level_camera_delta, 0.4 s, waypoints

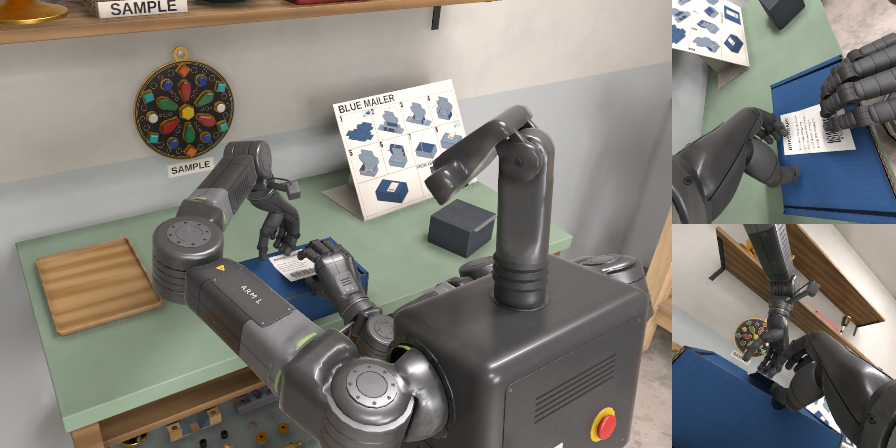R -32 663 963, -49 37 79, -20 -93 31, 32, tips 16 22 123, 21 69 125, 4 69 125, -13 70 121, -28 72 109. L -100 672 1029, -17 97 -20, -61 -26 -75, 49, tips 15 -14 124, 21 -78 125, 4 -79 125, -12 -80 121, -28 -82 110. Base. Camera 1569, 2 51 86, 100 -4 0

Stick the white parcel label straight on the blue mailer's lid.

R501500498500500499508t498492502i500500500m500501501r500500500l500500500 L499504500499500501504t500501500i500493500m499500500r500500500l499501500 B500500500
